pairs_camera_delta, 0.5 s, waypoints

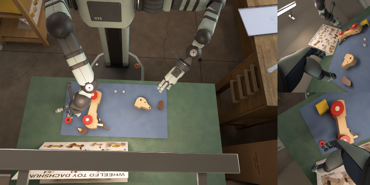R -350 93 914, -91 31 29, 36 21 91, 62, tips 13 2 105, 20 77 106, 6 76 105, -8 34 55. L 122 -33 947, -28 54 79, 59 -56 59, 62, tips 13 -2 105, 20 -77 105, 5 -76 105, -8 -34 55. Base. Camera 1065, 6 -32 -95

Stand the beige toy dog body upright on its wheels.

R: position x=+7 y=-2 z=-1 rotation rx=-0.1 ry=-0.3 rz=+0.0 grip=+1 thumb thumb_x=+0 thumb_y=+0 thumb_z=+0 index index_x=+0 index_y=+0 index_z=+0 middle middle_x=+0 middle_y=+0 middle_z=+0 ring ring_x=+0 ring_y=+0 ring_z=+0 | L: position x=+7 y=-1 z=+2 rotation rx=-0.1 ry=-0.3 rz=+0.1 grip=+1 thumb thumb_x=+0 thumb_y=+0 thumb_z=+0 index index_x=+0 index_y=+0 index_z=+0 middle middle_x=+0 middle_y=+0 middle_z=+0 ring ring_x=+0 ring_y=+0 ring_z=-1 | base forward=-23 left=+104 turn_left=+0.0
